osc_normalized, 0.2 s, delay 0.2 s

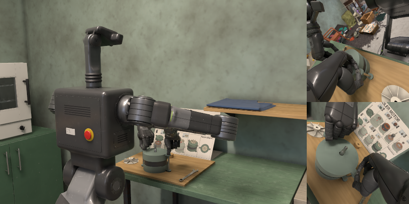R 412 -89 104, 0 0 -100, 90 43 0, 1, tips 18 34 106, 18 57 109, 6 44 65, -10 40 58, -21 40 52. L 406 68 105, 0 0 -100, 55 84 0, 2, tips 18 -34 106, 18 -57 109, 7 -44 66, -10 -40 58, -21 -40 52. Base. Camera -832 -853 595, 82 56 -15, 56 -83 -2

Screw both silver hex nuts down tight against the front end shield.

[-0.005, -0.003, 0.000, 0.006, -0.004, -0.204, 1.00, 0.000, 0.000, 0.000, 0.000, 0.000, 0.000, 0.000, 0.006, -0.003, 0.000, 0.000, 0.000, 0.000, 0.000, 0.000, -0.001, 0.002, 0.001, 0.008, -0.009, -0.196, 1.00, 0.000, 0.000, 0.000, 0.000, 0.000, 0.000, 0.000, -0.006, -0.009, -0.005, -0.010, -0.008, 0.000, 0.000, 0.000, 0.000, 0.000, 0.000]
